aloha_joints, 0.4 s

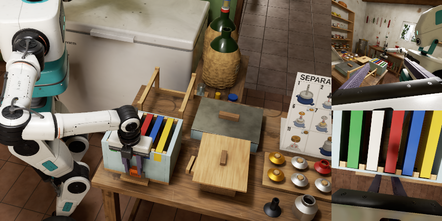R joints 81 95 -93 109 -87 74 -53, 346 -473 852, 6 11 -99, 91 -42 1, 33. L joints 28 62 6 103 -30 86 -27, 360 232 1215, -5 -100 -7, -92 1 40, 128. Torso joints 344. Base. Camera 278 -1282 1822, 15 74 -66, 98 -17 3
[0.481, 1.084, 0.111, 1.796, -0.515, 1.503, -0.472, 1.00, 1.415, 1.666, -1.622, 1.899, -1.524, 1.289, -0.925, 0.26, 0.344, 0.000, 0.000, 0.000]

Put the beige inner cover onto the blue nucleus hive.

[0.482, 1.083, 0.111, 1.796, -0.515, 1.503, -0.472, 1.00, 1.498, 1.680, -1.448, 1.913, -1.449, 1.534, -0.904, 0.26, 0.344, 0.000, 0.000, 0.000]
